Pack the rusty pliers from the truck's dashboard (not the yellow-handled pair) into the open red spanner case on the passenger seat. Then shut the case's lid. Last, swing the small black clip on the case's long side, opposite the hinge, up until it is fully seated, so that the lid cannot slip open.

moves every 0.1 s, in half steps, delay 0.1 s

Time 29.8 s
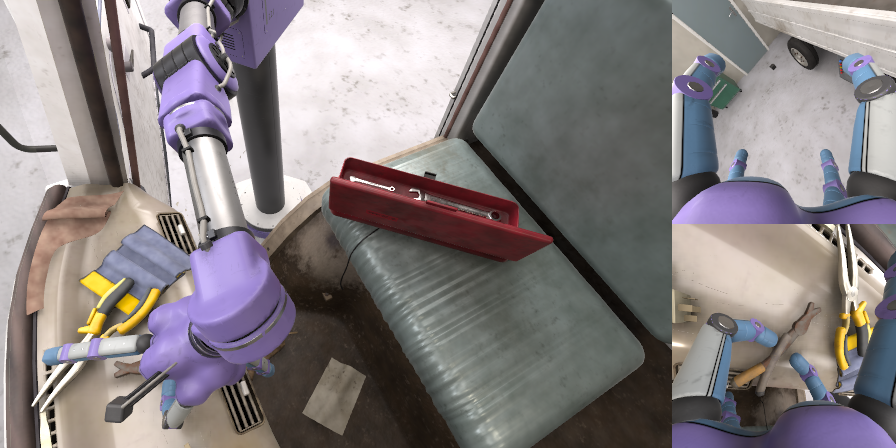C560 R454656274451587493492504600031t500475663i646500658m500525663r354500658 L615583646583554515527485405195t500610679i610500679m500390679r390500679

R500508500t500501500
hold
hold
Rt500504500m499496500
R500506500t500505500
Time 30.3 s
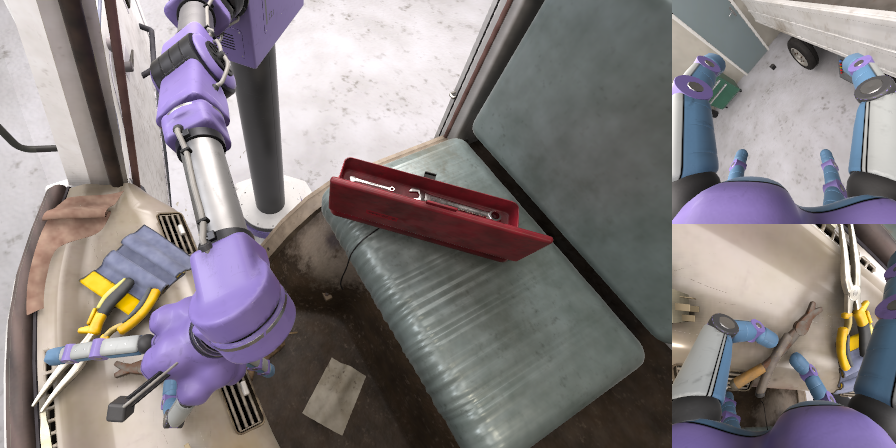C560 R454657274451587493492504600029t500476663i646500658m501524662r354500658 L615583646583554515527485405195t500610679i610500679m500390679r390500679

Rm499496500
Rt500504501m499496501
Rt500498501m499496501
Rm499496501
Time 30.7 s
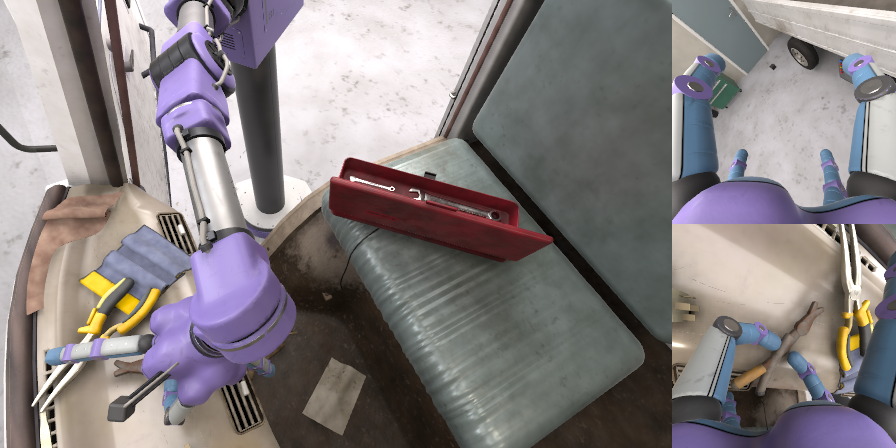C560 R454657274452587493492504600019t500481662i646500658m501520662r354500658 L615583646583554515527485405195t500610679i610500679m500390679r390500679

Rm499496501
Rt500498501m499496501
Rm499496501
Rm499499501
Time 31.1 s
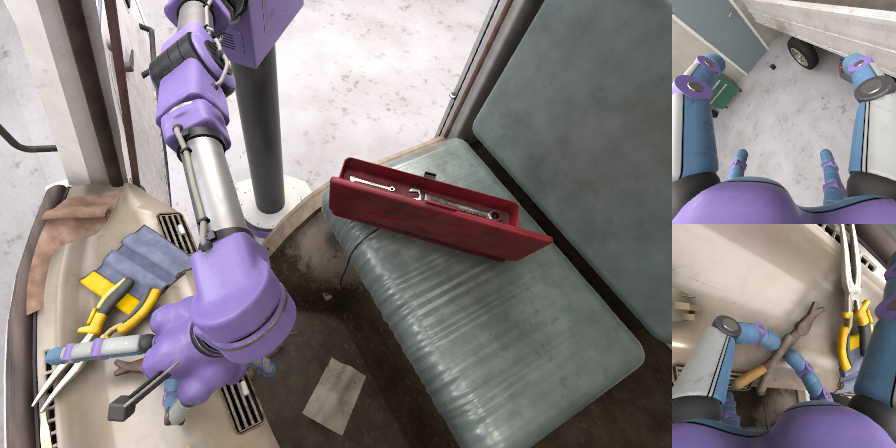C560 R454657274452587493492504600015t500480662i646500658m501515662r354500658 L615583646583554515527485405195t500610679i610500679m500390679r390500679

Rt500502499i498500502m499497498r501500501
Rt500506497i494500505m499492494r506500505
Rt500509494i492500506m499488490r508500506
Rt500508495i492500506r508500506
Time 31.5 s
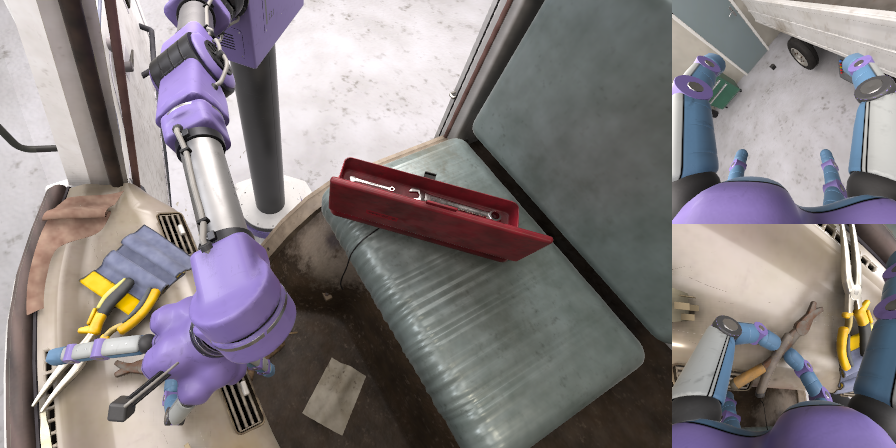C560 R454657274452587493492504600012t500481661i644500659m501512661r356500659 L615583646583554515527485405195t500610679i610500679m500390679r390500679

Ri492500506m499488491r508500506
Ri492500505r508500506
Ri492500505r508500505
Ri492500505r508500505
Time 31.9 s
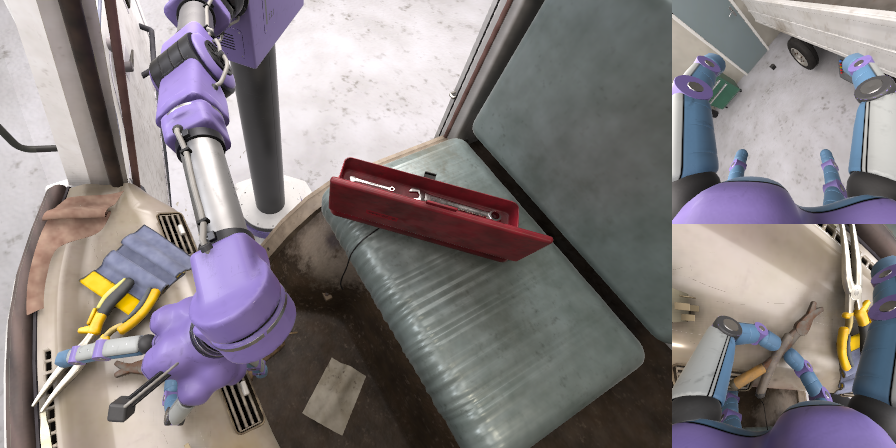C560 R454657274452587493492504600012t500481661i634500667m501513661r366500667 L615583646583554515527485405195t500610679i610500679m500390679r390500679

Ri492500505r508500505
Ri493500504r508500505
Ri492500504r509500505
Ri493500504
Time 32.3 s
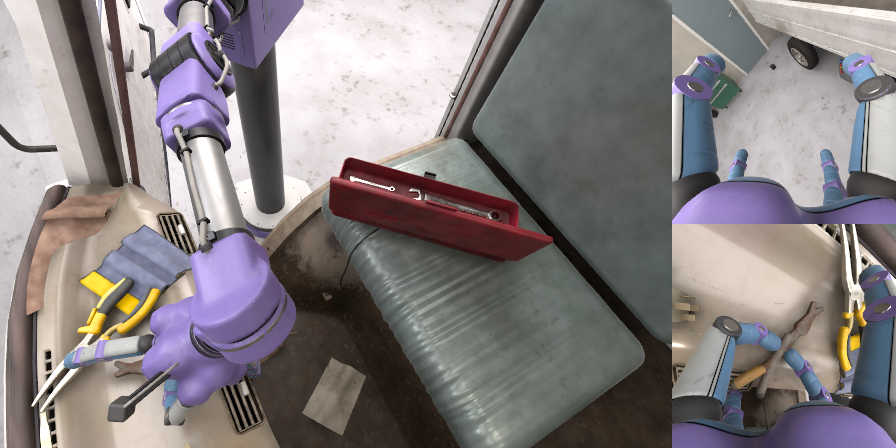C560 R454657274452587493492504600012t500481661i624500672m501512661r374500672 L615583646583554515527485405195t500610679i610500679m500390679r390500679

hold
Ri495500503
hold
hold
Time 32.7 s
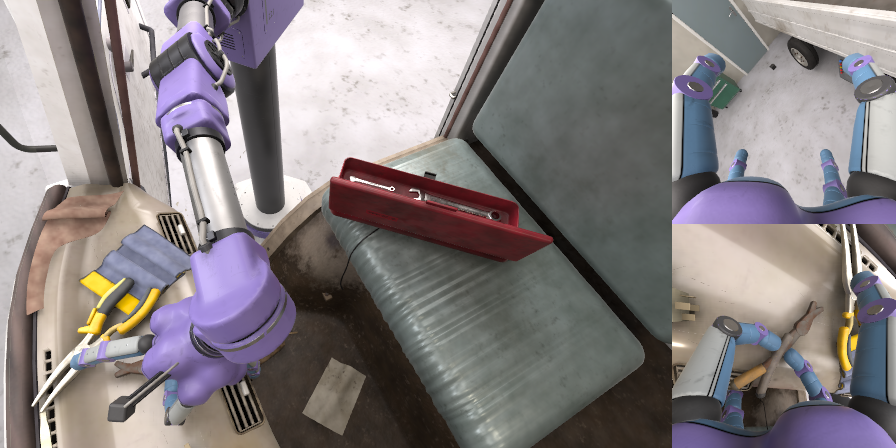C560 R454657274452587493492504600012t500481661i618500676m501513661r375500673 L615583646583554515527485405195t500610679i610500679m500390679r390500679

R500500500
R501496502501500502500
R501490502
R503484505499500504500m500489492r507500503
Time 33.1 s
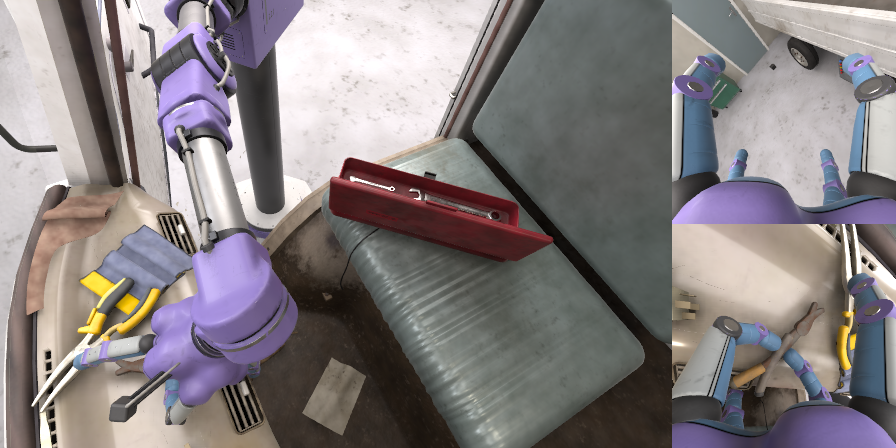C560 R454657274451587493492503600012t500481662i616500677m500513662r376500673 L615583646583554515527485405195t500610679i610500679m500390679r390500679

R502482507499500504500t500508495m500487490
R504480507499498504500
R505478506499498504500t500508495r507500503
R506476508501500504500m501486489
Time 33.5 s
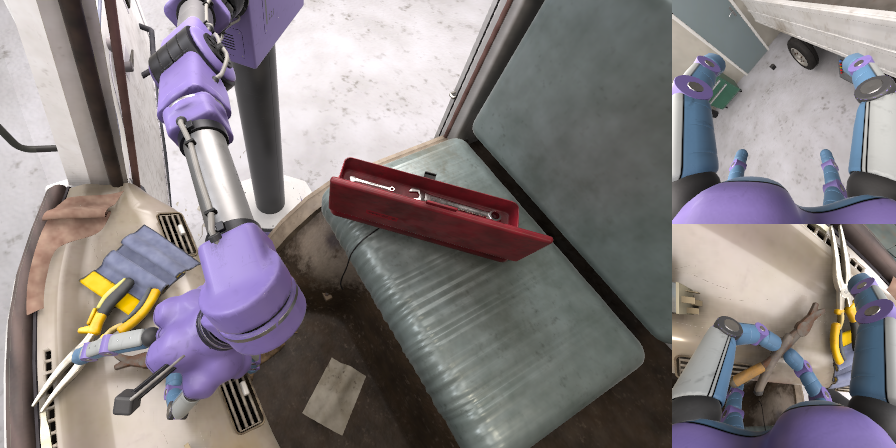C560 R455653275449586492491504600012t500481662i615500677m500513662r381500675 L615583646583554515527485405195t500610679i610500679m500390679r390500679

R508472509501500504500t500505497m501490493
R512468510500498506500t500506496
R509468511498498506500t500507495m500488491
R507472511499498504500t500508494m500487490
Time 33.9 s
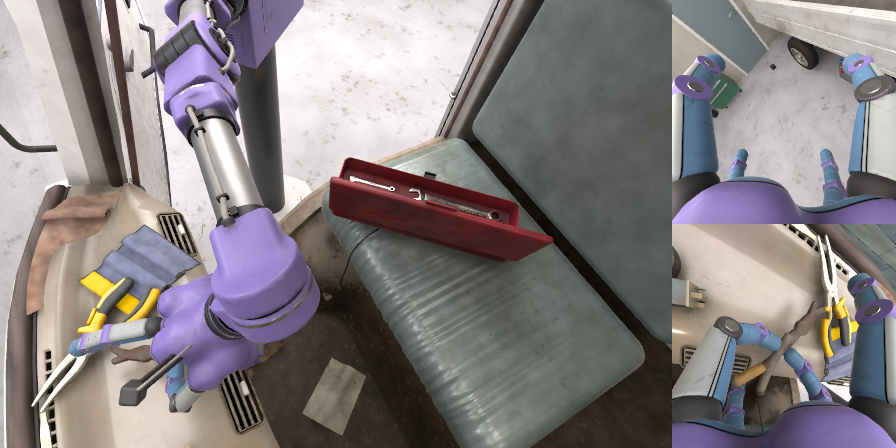C560 R456647277446584492490503599012t500481662i615500677m501513662r384501677 L615583646583554515527485405195t500610679i610500679m500390679r390500679

R504482507t500509494
R503492503501500502500m500486490
hold
hold
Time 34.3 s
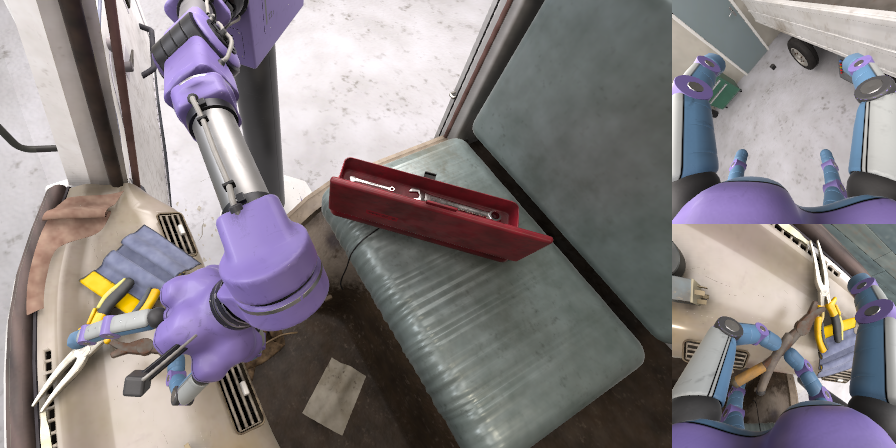C560 R457644278445583491489503599012t500481662i615500677m501513662r385501677 L615583646583554515527485405195t500610679i610500679m500390679r390500679

hold
hold
R516496509504494501500
R534490520508488502500
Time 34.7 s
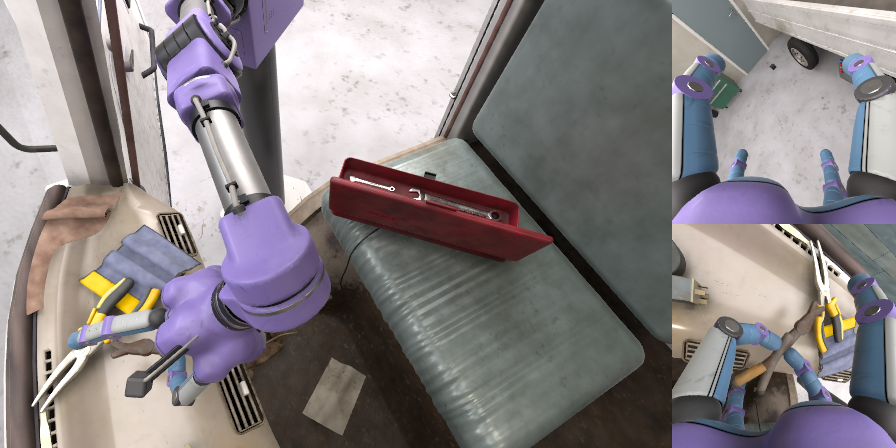C560 R457644278444583491489503599012t500481663i615500677m501512663r385501677 L615583646583554515527485405195t500610679i610500679m500390679r390500679

R553484532511482505500
R565482540513478506500
R576482546513472506500
R581480551513470504500
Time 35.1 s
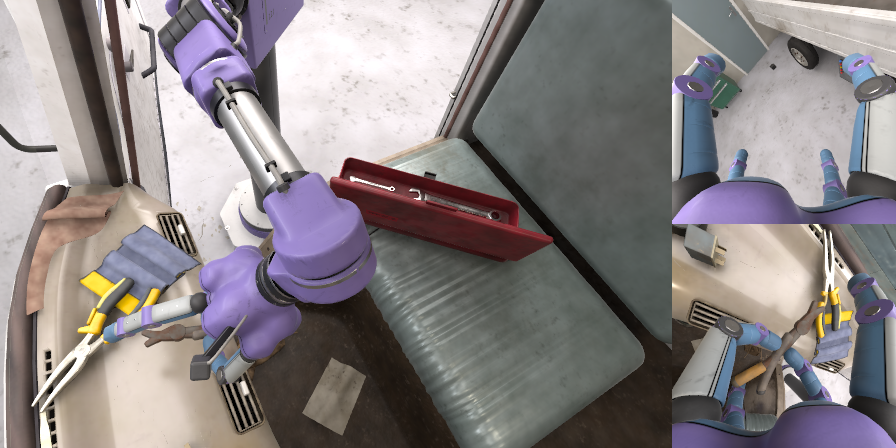C560 R469641285443581490475494597012t500481663i615500677m501512663r385500677 L615583646583554515527485405195t500610679i610500679m500390679r390500679

R580482555513468504500
R576484554513468504500
R568484553514468502500
R562484552515468500500
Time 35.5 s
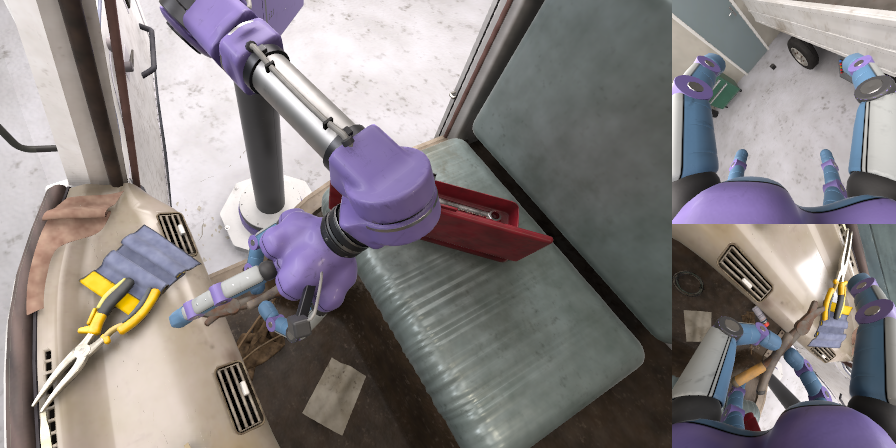C560 R486637296443580483453484587012t500481663i615500677m501512663r385500677 L615583646583554515527485405195t500610679i610500679m500390679r390500679

R556486550513466500500
R552488549511466499500
R546490549511466497500
R542490548513468498500
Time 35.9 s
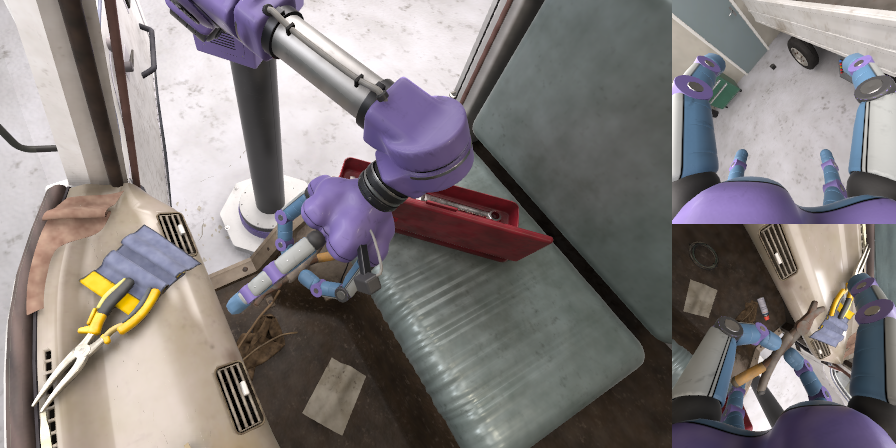C560 R498635307447582476433477571012t500481663i615500677m501512663r385501677 L615583646583554515527485405195t500610679i610500679m500390679r390500679

R538490549513468498500
R536490548511466497500
R534492548512466495500
R530494546512468495500
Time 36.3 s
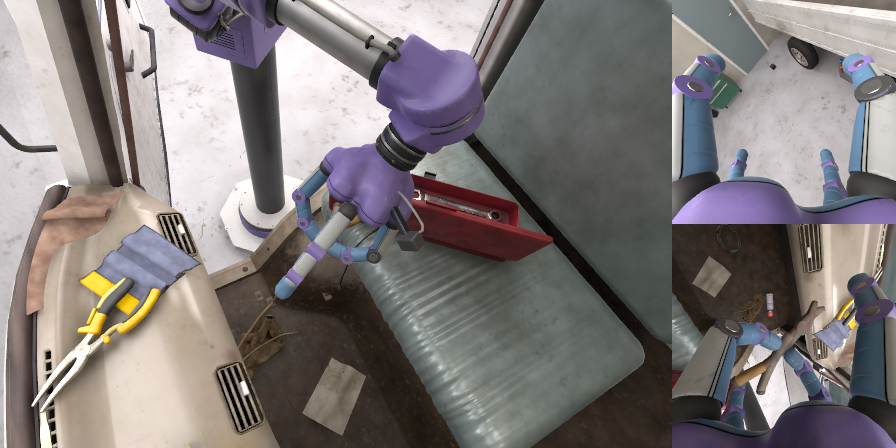C560 R506633317455584471418473550012t500481663i615500677m501512663r385501677 L615583646583554515527485405195t500610679i610500679m500390679r390500679

R530494546512468495500
R528494548510466495500
R523498549511466493500
R519502547512466493500
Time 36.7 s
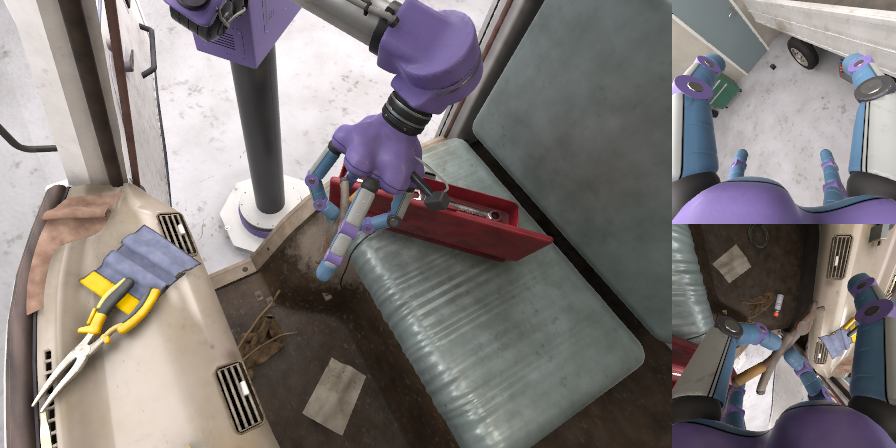C560 R512632327465588467407472525012t500481663i615500677m501512663r385501677 L615583646583554515527485405195t500610679i610500679m500390679r390500679

R519504547512466493500
R519506547511468493500
R519506549511468493500
R519508549511466493500
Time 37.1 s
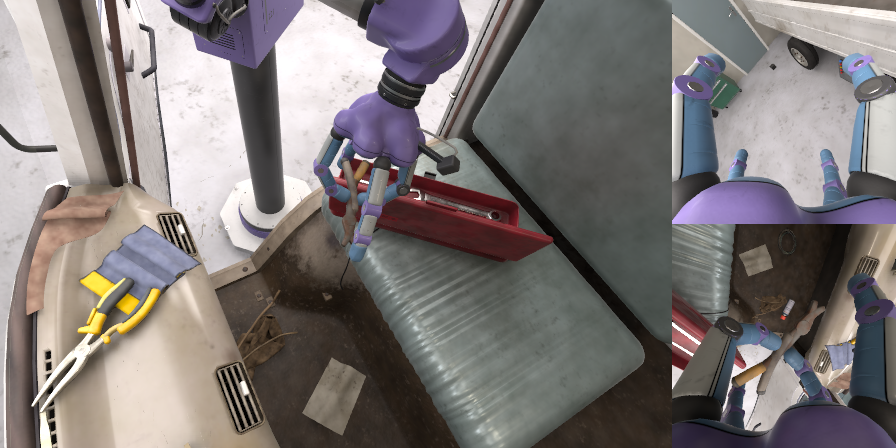C560 R517634337476591467403475500012t500481663i615500677m501512663r385501677 L615583646583554515527485405195t500610679i610500679m500390679r390500679

R520508552511466491500
R520508554511466491500
R520508554509466490500
R519512556509466492500
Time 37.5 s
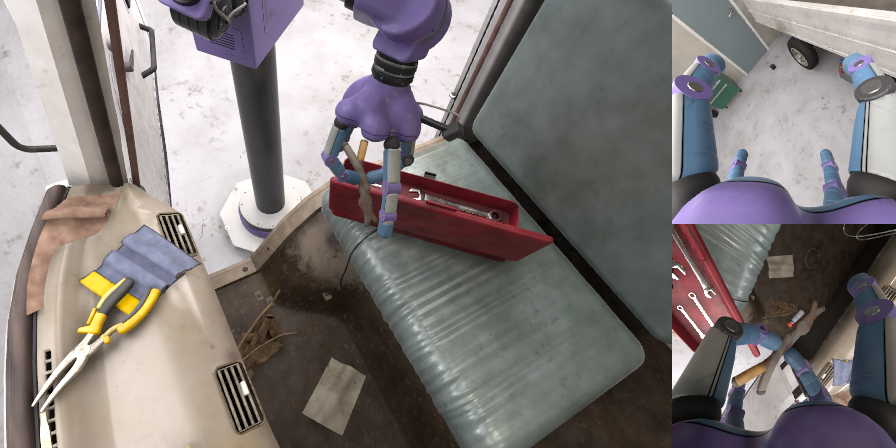C560 R522636348489594469405481474012t500481663i615500677m501512663r385501677 L615583646583554515527485405195t500610679i610500679m500390679r390500679

R518514558509466492500
R518516558509466490500
R520520558509466490500
R520526558511466493500
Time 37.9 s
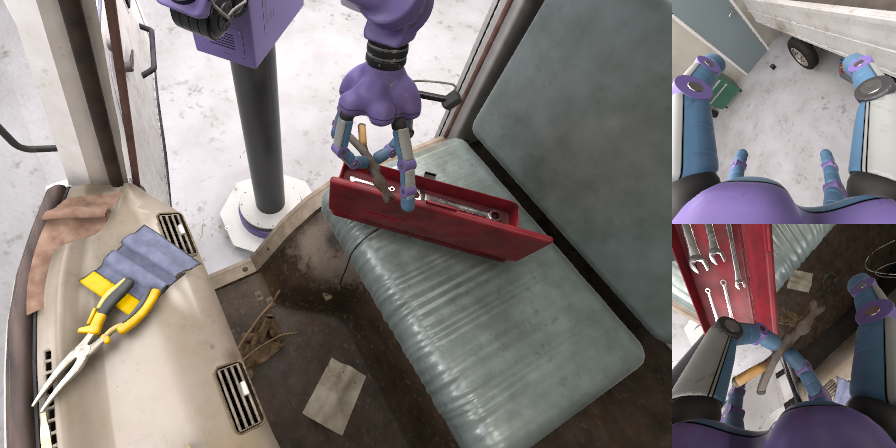C560 R526639361502596473414488450012t500481663i615500677m501512663r385501677 L615583646583554515527485405195t500610679i610500679m500390679r390500679

R520532558510466495500
R520540558510466495500
R521550556512466495500
R523560551513466498500
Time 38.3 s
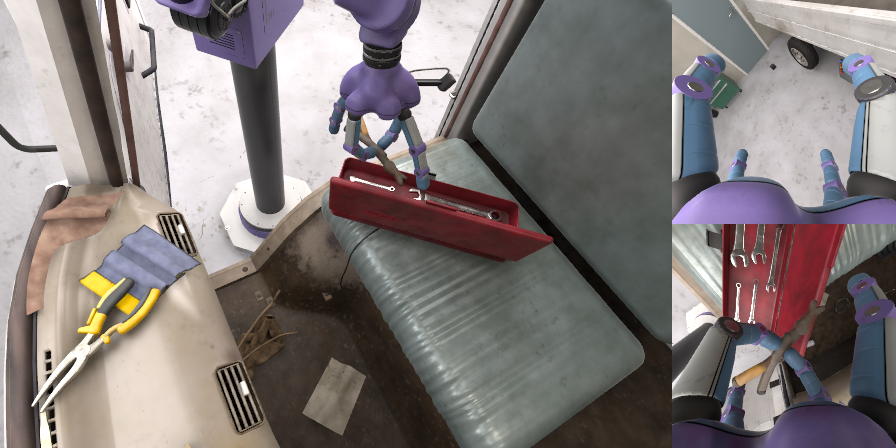C560 R530645372510597479427493432012t500481663i615500677m501512663r385501677 L615583646583554515527485405195t500610679i610500679m500390679r390500679

R522572544516468503500
R522582538517468505500
R521588529517468505500
R518590522517470505500
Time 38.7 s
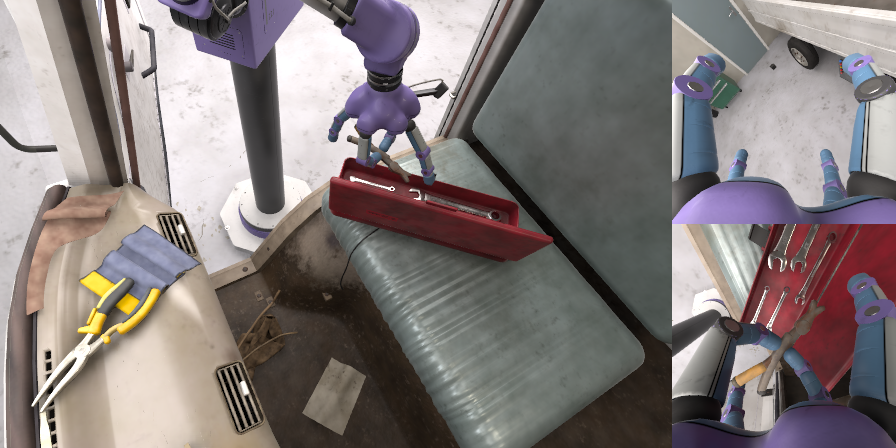C560 R535662383512599494448501415012t500481663i615500677m501512663r385500677 L615583646583554515527485405195t500610679i610500679m500390679r390500679

R514584515517474505500
R512574510513478504500
R508558507512482503500
R505542504508488502500
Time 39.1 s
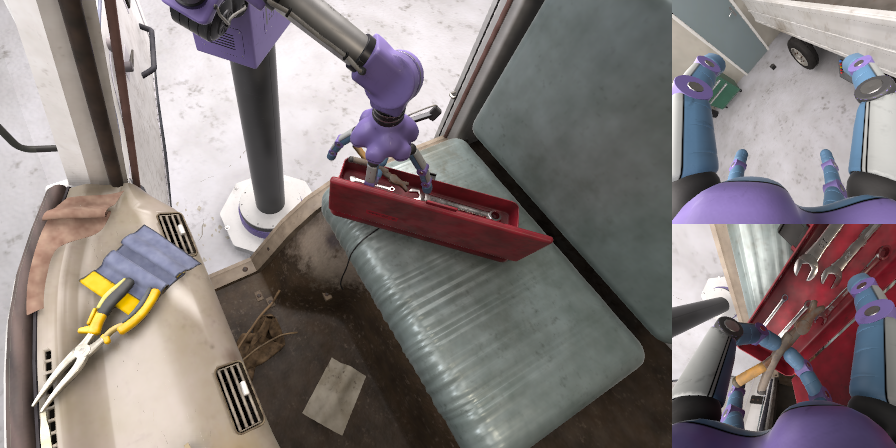C560 R538679387507600506464509407012t500481663i615500677m501512663r385501677 L615583646583554515527485405195t500610679i610500679m500390679r390500679

R502522501504494501500
R500506500
R500498500501500498500
hold
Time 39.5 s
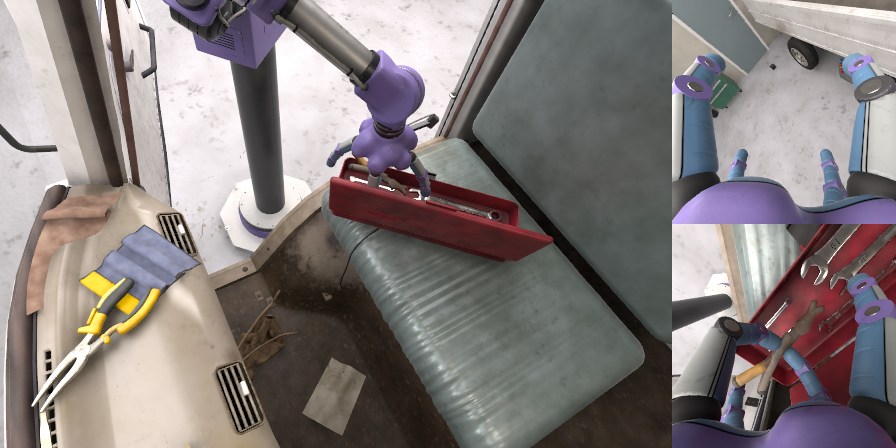C560 R539683387506599510468511406012t500481663i615500677m501512663r385501677 L615583646583554515527485405195t500610679i610500679m500390679r390500679

R500500500
R500508500
R502520501
R502530501
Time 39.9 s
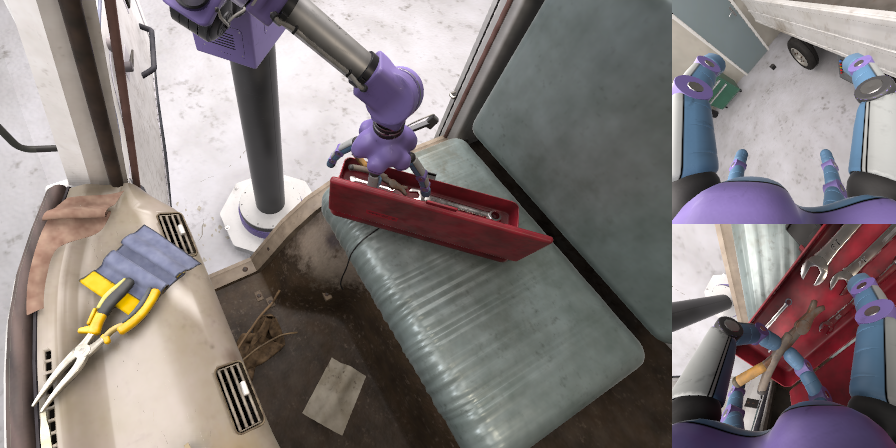C560 R539685387507599510468511406012t500481663i615500677m501512663r385501677 L615583646583554515527485405195t500610679i610500679m500390679r390500679

R502534501
R500532500499502498500t500509493m498486489
R500530500
R500524500
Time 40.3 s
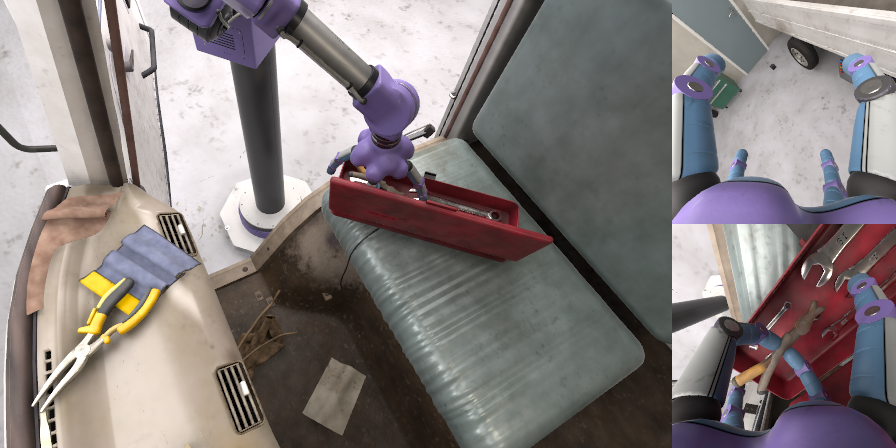C560 R539692387508599509468511406012t500481663i615500677m501512663r385501677 L615583646583554515527485405195t500610679i610500679m500390679r390500679

R502518501
R500516500
R500514500
R500512500t500510493m501485489
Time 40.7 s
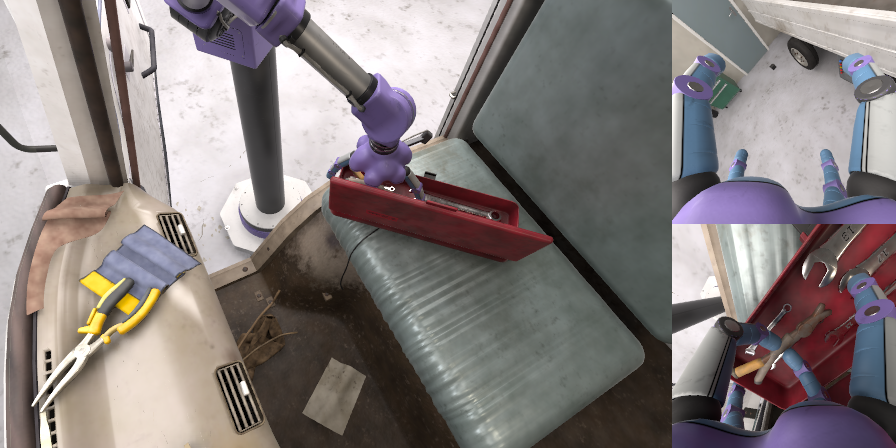C560 R539696387508599509468511406011t500482662i615500677m499512663r385501677 L615583646583554515527485405195t500610679i610500679m500390679r390500679

R500510500
R500508500
hold
hold
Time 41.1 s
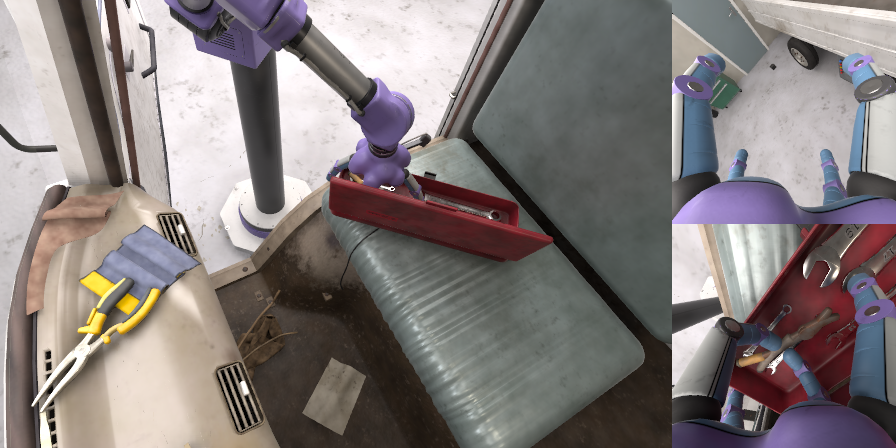C560 R539698387508599509468511406011t500482662i615500677m499513664r385501677 L615583646583554515527485405195t500610679i610500679m500390679r390500679

Rm502484487
hold
Rt500507495m501488490
Rt500502498m500496497
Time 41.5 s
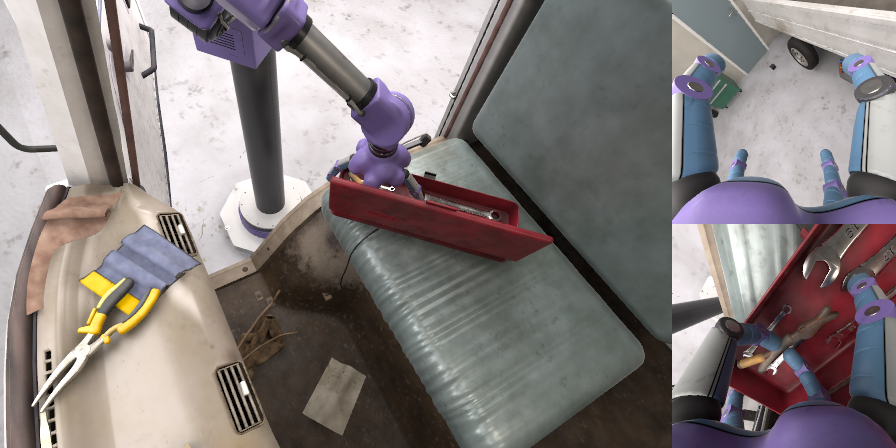C560 R539698387508599509468511406011t500482662i615500677m500513664r385501677 L615583646583554515527485405195t500610679i610500679m500390679r390500679

Rt500499500m499501500
Rt500497500m499503500
Rt500494500m500506500
Rt500494500i515500492m500511500r486500493
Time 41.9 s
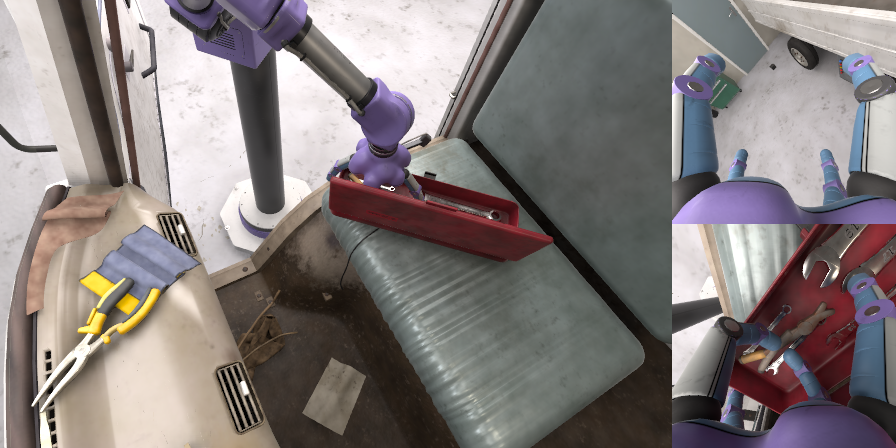C560 R539698387508599509468511406014t500481662i615500677m499514663r385501677 L615583646583554515527485405195t500610679i610500679m500390679r390500679

Rt500497501i517500491m501509500r479500489
Rt500497501i521500487r482500490
Ri516500489r484500489
Rt500497501i513500490r488500491
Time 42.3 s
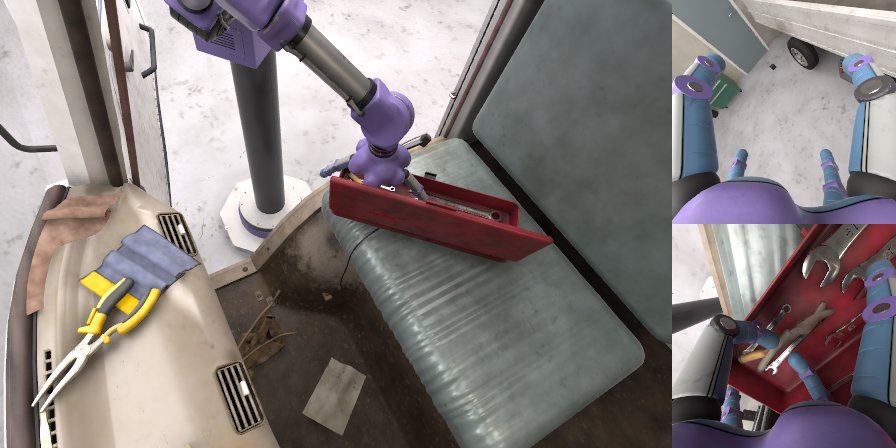C560 R539698387508599509468512406026t500478662i634500667m500523663r366500667 L615583646583554515527485405195t500610679i610500679m500390679r390500679

Rt500497502i509500493m500501500
R499500502r495500496
Rm500502499r498500498
R499498502t500497502i501500499
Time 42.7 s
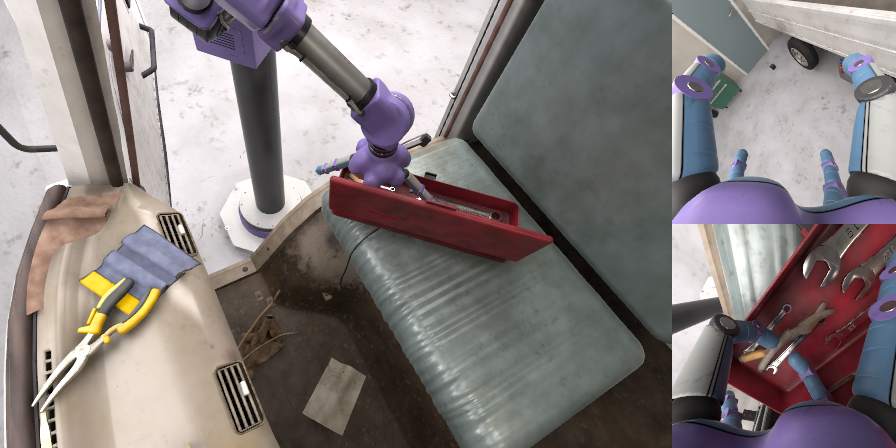C560 R539698387508599509467512406026t500477662i646500658m500523663r356500659 L615583646583554515527485405195t500610679i610500679m500390679r390500679

R499494502m500502500
R499484502t500496502
R501472504498498499500m500502501
R496452507496496499500m500500501
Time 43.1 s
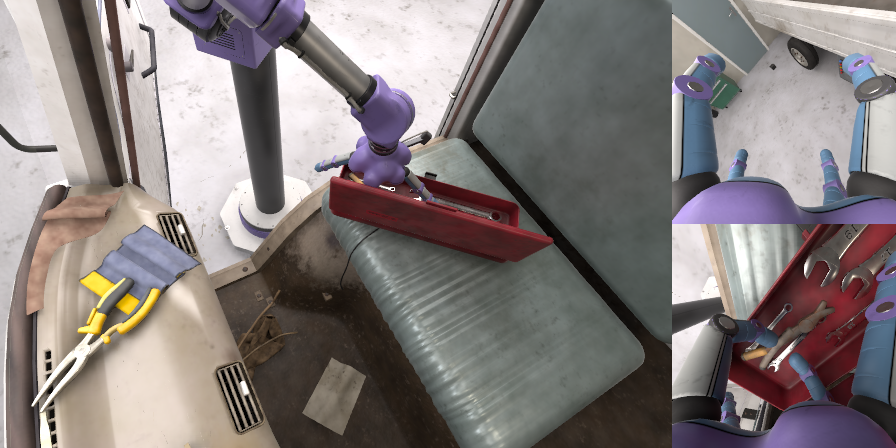C560 R539696388508599509468512406030t500475664i645500659m500524662r354500658 L615583646583554515527485405195t500610679i610500679m500390679r390500679

R491436508492492498500t500501499
R486428504488486497500t500503499m500499500
R488430499485480495500
R490436493482476497500
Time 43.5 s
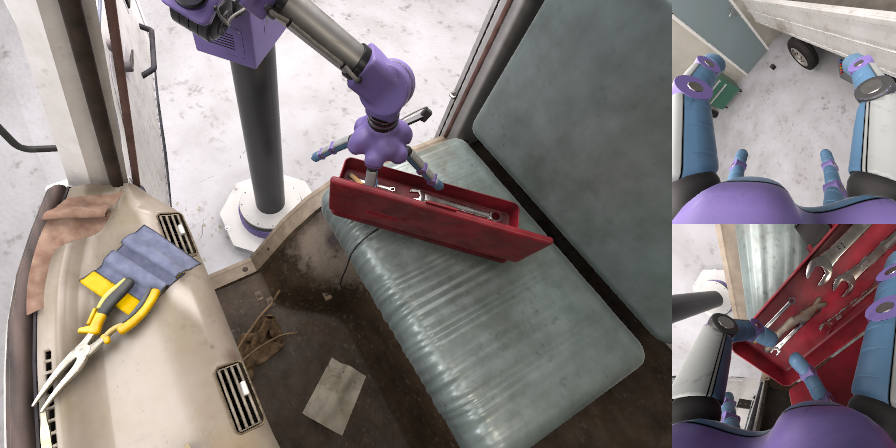C560 R537682388510599503475505403030t500475663i644500659m500524663r354500658 L615583646583554515527485405195t500610679i610500679m500390679r390500679

R491444489482476497500
R493454488484478497500
R493462488488482497500
R496478493494490498500
